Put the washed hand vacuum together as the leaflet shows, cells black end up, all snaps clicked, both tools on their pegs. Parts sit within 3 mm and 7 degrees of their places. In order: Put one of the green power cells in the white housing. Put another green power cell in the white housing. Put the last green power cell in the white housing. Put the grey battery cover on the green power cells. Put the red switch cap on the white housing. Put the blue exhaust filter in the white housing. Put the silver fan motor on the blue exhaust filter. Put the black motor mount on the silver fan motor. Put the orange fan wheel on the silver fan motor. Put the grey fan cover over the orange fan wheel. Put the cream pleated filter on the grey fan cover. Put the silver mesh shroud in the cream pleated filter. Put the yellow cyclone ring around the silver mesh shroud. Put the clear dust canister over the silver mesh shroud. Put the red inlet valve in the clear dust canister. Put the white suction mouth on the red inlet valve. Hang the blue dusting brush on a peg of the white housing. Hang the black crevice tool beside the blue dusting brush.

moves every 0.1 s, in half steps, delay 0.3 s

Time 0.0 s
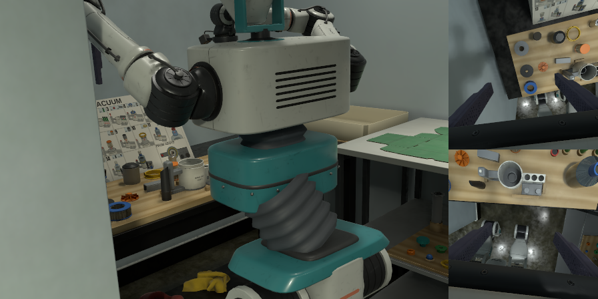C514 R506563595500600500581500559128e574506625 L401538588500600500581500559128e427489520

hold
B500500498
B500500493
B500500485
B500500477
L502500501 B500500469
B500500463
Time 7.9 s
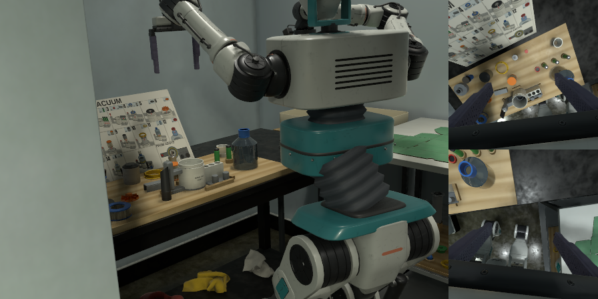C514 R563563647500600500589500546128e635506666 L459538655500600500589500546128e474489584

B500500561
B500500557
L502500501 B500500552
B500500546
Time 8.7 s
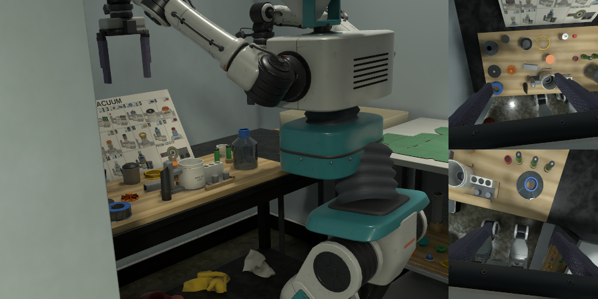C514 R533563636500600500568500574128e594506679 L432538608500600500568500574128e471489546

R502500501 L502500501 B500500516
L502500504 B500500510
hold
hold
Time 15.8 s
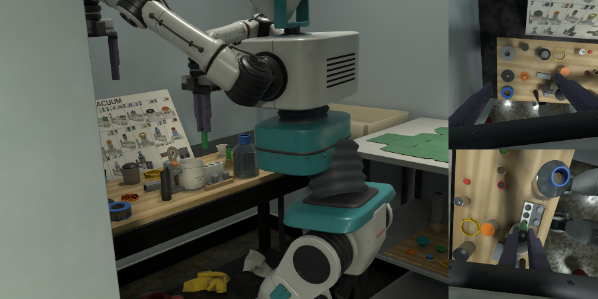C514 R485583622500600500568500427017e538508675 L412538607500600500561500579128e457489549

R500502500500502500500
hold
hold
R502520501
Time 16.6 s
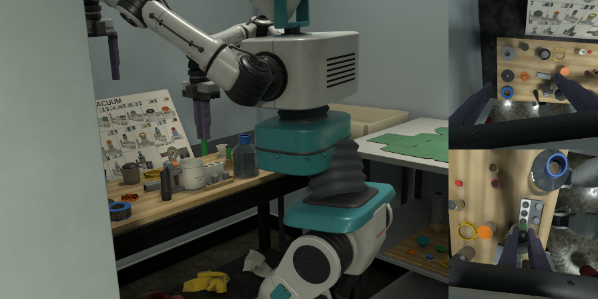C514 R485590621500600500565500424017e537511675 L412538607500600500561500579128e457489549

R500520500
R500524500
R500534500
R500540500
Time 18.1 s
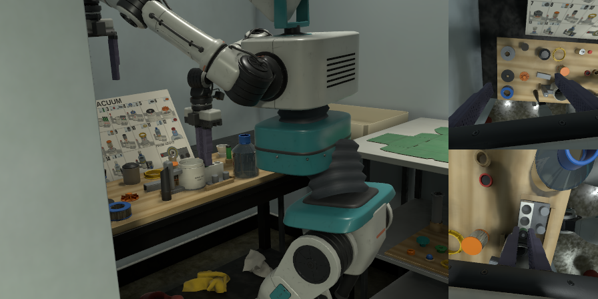C514 R485608621500600500565500424017e534520675 L412538607500600500561500579128e457489549

L500500500500500500460
L500500500500500500469
hold
hold
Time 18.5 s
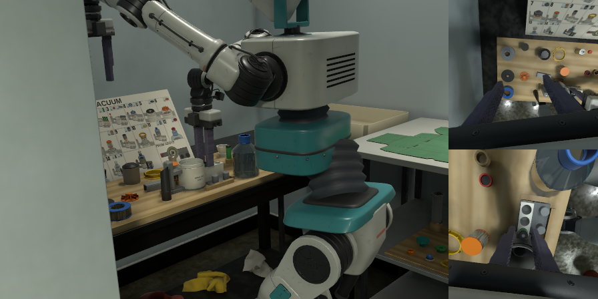C514 R485608621500600500565500424033e534520675 L412538607500600500561500579073e457489549

hold
R500486500 L500490500500502500500
R500462500 L503474500500504500500
R506446515500498500500 L507474501500510500500e501502506
R515440539500496500500 L512492501500518500500
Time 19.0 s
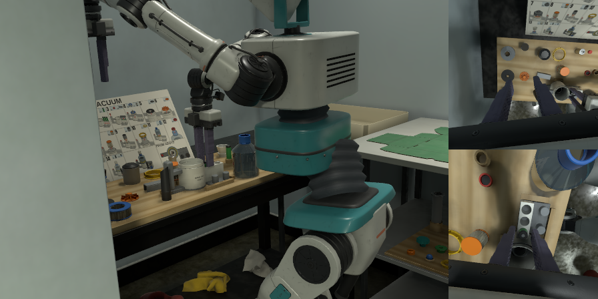C514 R485608621500600500565500424033e534520675 L412538607500600500561500579042e457489550

R523454568500494500500 L514510501500522500500
R532476589500490500500 L516516502500526500500
R536492600501490498500e573498552 L519520502500530500500
R537498602501490498500e576500546 L520526503500532500500
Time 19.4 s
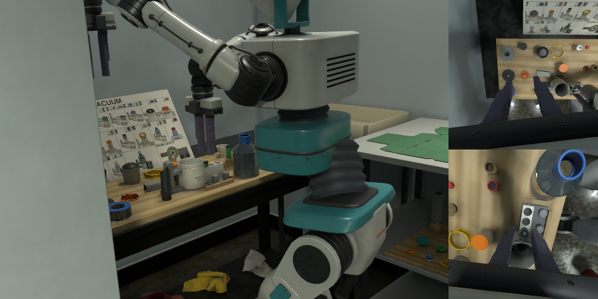C514 R487597627499600500566500425033e542514681 L414535607500600500569500573042e456489549

R536500600501490498500e576506542 L522528502500534500500
R538502601501490498500e576510536 L523532503500536500500
R536506597501490498500e571512530 L523534503500538500500
R530512585500492500500e561514522 L524536501500538500500
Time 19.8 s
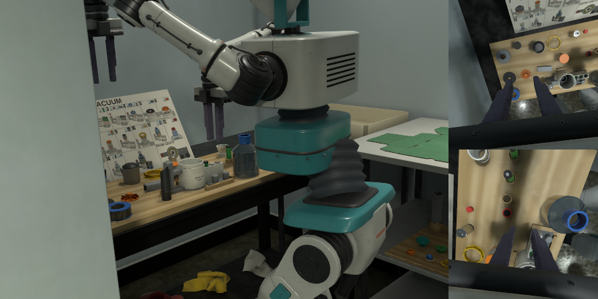C514 R495595649499600500572500431033e559515692 L418540608500600500583500555042e455489544

R524522564501494498500 L523536500500536500500
R513530538 L523538503500536500500
R505526516 L523538503500538497500
R501514506500500500500 L523538503500538497500e492510491
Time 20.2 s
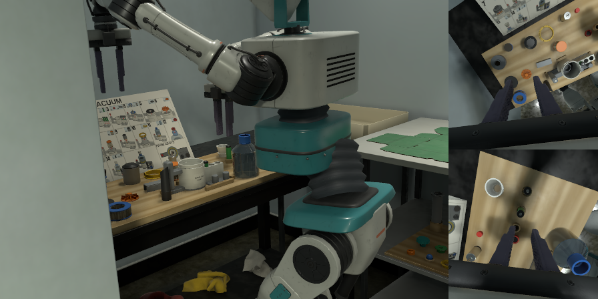C514 R503597668499600500576500436033e573518697 L423548608499600500596501529042e453490539

L522536502500538500500e495508491
L524538501500538500500e493510489
L524538501500536500500
L523538503500536500500
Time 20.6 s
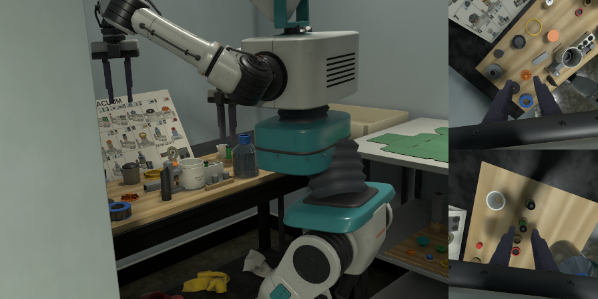C514 R504601672500600500577500436033e573520697 L428556609500600500600500501042e451493537

L523538503500538500500
L523538503500538500500
L523538503501538498500
L524538501501538498500e494512498
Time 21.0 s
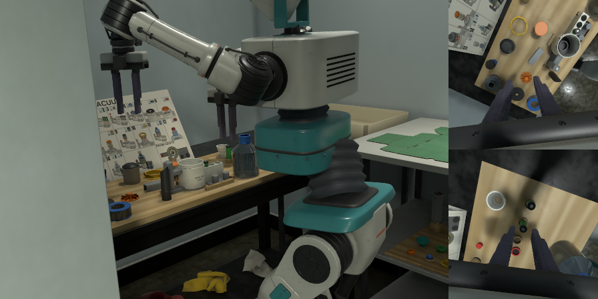C514 R504601672500600500577500436033e573520697 L434564609499600500596501472042e449496536

L524540501500536500500
L525542504500536500500
L523544503500538500500
L522544502500538500500
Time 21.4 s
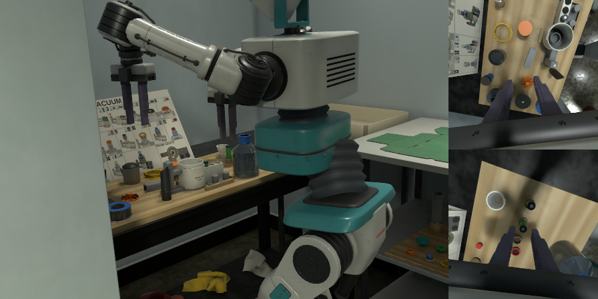C514 R504601672500600500577500436033e573520697 L438572609500600500586500448042e447498535

L522544502500534500500
L520544503500530500500e495514506
L516552502500524500500e494516508
L509564502500514500500e491526508
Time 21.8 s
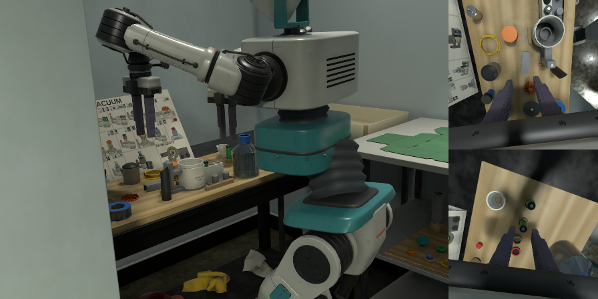C514 R504601672500600500577500436033e573520697 L444583610499600500565500424042e445504536

L503576500501506498500e490532510
R500500500 L500582500
L500574500
L500560500
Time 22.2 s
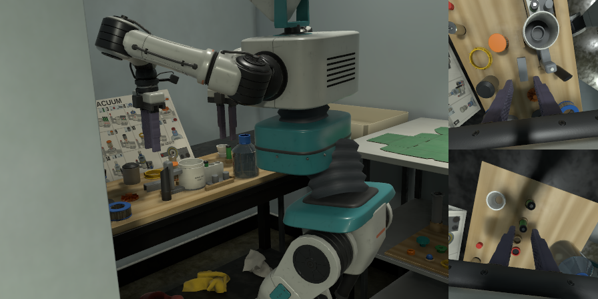C514 R504601672500600500577500436033e573520697 L447595610499600500553500415042e443509539

L498538499
hold
L500502500
hold
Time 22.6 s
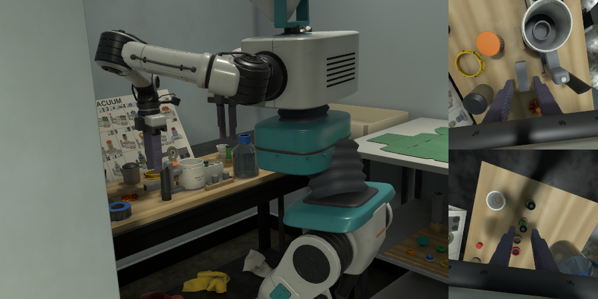C514 R504601672500600500577500436033e573520697 L447610610500600500553500415042e442516541

hold
R500520500
R500538500
R498540499
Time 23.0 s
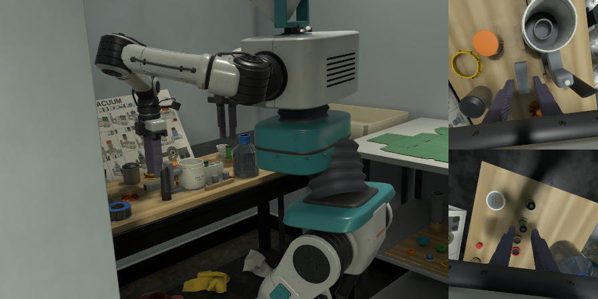C514 R504601672500600500577500436033e573520697 L447611610500600500553500415042e442516541

R498530499
R500516500
hold
hold
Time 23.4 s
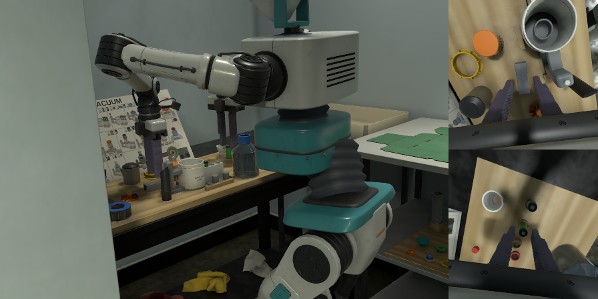C514 R504609672500600500577500436033e572523698 L447611610500600500553500415042e442516541

hold
R500500500500500500467
hold
hold
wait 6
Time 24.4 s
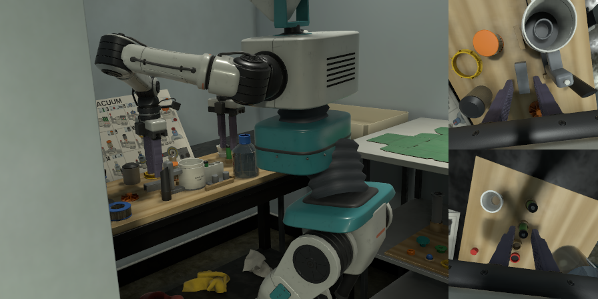C514 R504609672500600500577500436033e572523698 L447611610500600500553500415042e442516541

hold
R500488500
R500466500
R497446488
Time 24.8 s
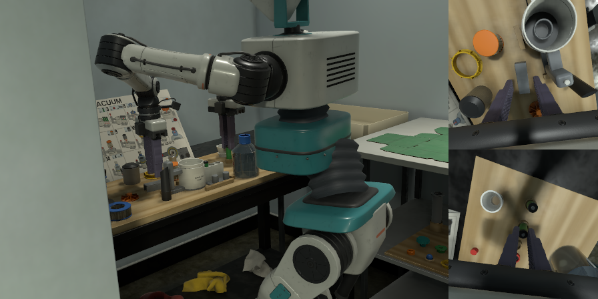C514 R504609672500600500577500436017e572523698 L447611610500600500553500415042e442516541

R490434467
R482438442
R476452420e452464477
R475466409
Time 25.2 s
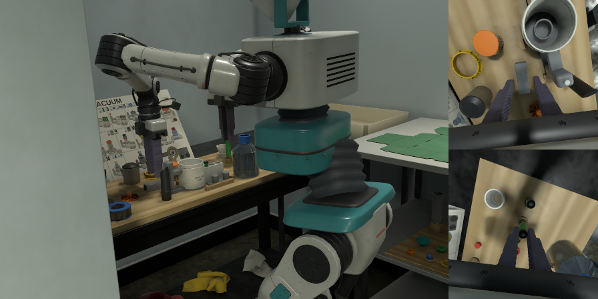C514 R503599668500600500577500436017e572519697 L447611610500600500553500415042e442516541

R471470407
R471470407
R471472407
R475478409
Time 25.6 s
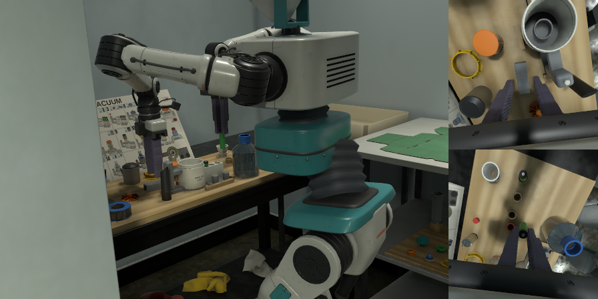C514 R497590650500600501577500436017e559512691 L447611610500600500553500415042e442516541

R476488418
R481504437e457490464
R488520463
R494520482
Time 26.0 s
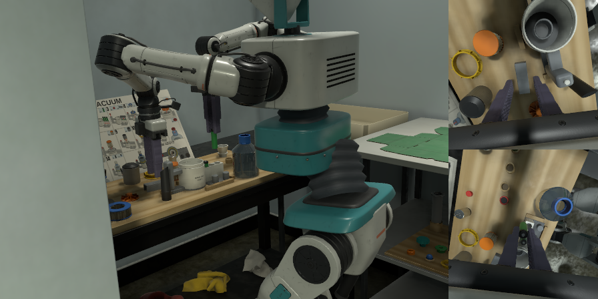C514 R491585630500600501577500436017e545509681 L447611610500600500553500415042e442516541

hold
R500502500
hold
hold
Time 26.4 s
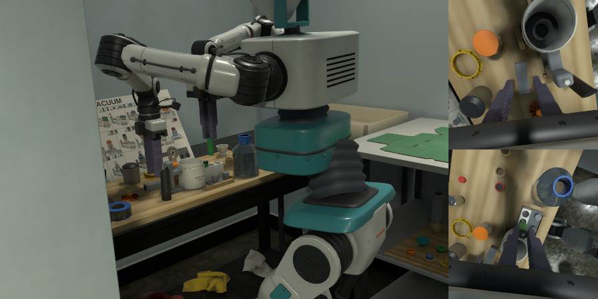C514 R490589625500600500577500436017e541509678 L447611610500600500553500415042e442516541

R500518500
R500536500
R500536500
R500526500
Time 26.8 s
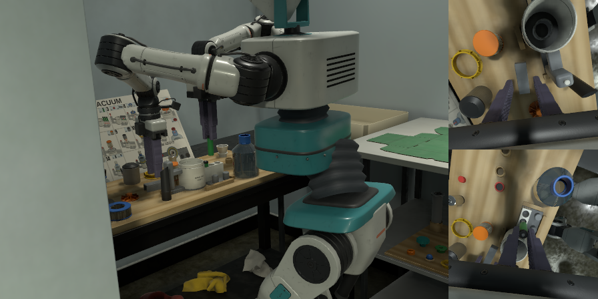C514 R490590625500600500577500436017e541510678 L447611610500600500553500415042e442516541

R500520500
R500520500
R500526500
R500534500
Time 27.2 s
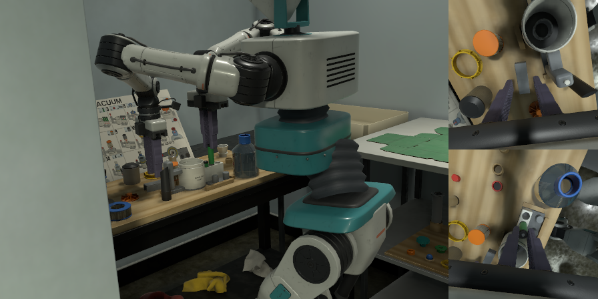C514 R490597625500600500577500436017e540513679 L447611610500600500553500415042e442516540

R500538500
R500538500
R500530500
R500520500
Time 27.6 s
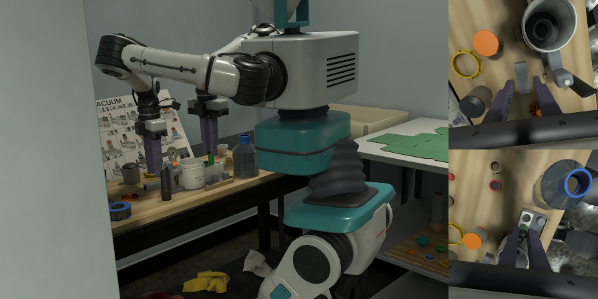C514 R490604625500600500577500436017e538517679 L447611610500600500553500415042e442516540

R500508500
hold
hold
R500504500500500500516
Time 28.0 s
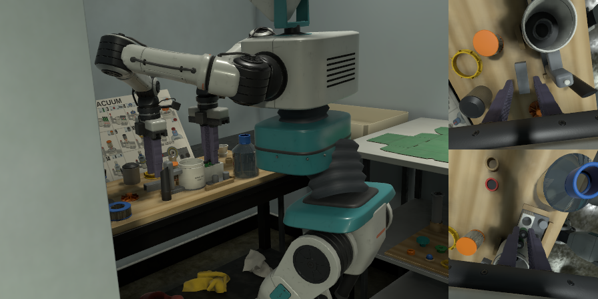C514 R490608625500600500577500436017e538519679 L447611610500600500553500415042e442516540

hold
hold
hold
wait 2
R500488500
